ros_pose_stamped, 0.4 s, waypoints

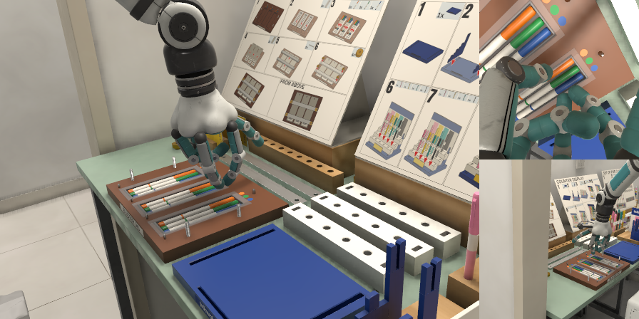R 511 -185 69, 9 0 -100, -2 -100 0, 24, tips 0 -25 147, 110 -36 130, 11 15 148, -4 16 148, 20 7 93. Base. Camera 205 -822 392, 45 81 -39, 85 -52 -9
pose: {position: {x: 0.5105, y: -0.1847, z: 0.0688}, orientation: {x: 0.999, y: -0.010, z: 0.044, w: 0.002}}
gripper: {position: 0.0242}
thumb: {thumb_x: 0.0000, thumb_y: -0.0249, thumb_z: 0.1471}
index: {index_x: 0.1099, index_y: -0.0356, index_z: 0.1304}
middle: {middle_x: 0.0113, middle_y: 0.0152, middle_z: 0.1482}
ring: {ring_x: -0.0039, ring_y: 0.0160, ring_z: 0.1476}
little: {little_x: 0.0201, little_y: 0.0066, little_z: 0.0933}
base: {forward: 0.0000, left: 0.0000, turn_left: 0.000}

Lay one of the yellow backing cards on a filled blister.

pose: {position: {x: 0.5110, y: -0.1843, z: 0.0901}, orientation: {x: 0.999, y: -0.010, z: 0.040, w: -0.001}}
gripper: {position: 0.0272}
index: {index_x: 0.1111, index_y: -0.0359, index_z: 0.1294}
middle: {middle_x: 0.0117, middle_y: 0.0162, middle_z: 0.1471}
ring: {ring_x: -0.0107, ring_y: 0.0162, ring_z: 0.1476}
little: {little_x: 0.0201, little_y: 0.0066, little_z: 0.0937}
base: {forward: 0.0000, left: 0.0001, turn_left: 0.000}
